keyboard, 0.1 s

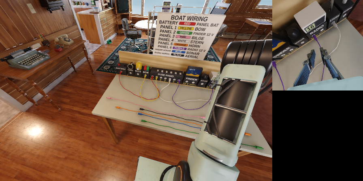R 596 518 550, 22 91 36, 84 1 -54, 22. Base. Camera 637, 0 72 70, 100 0 0

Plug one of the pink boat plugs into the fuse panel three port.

> a13 r1 s16 e6
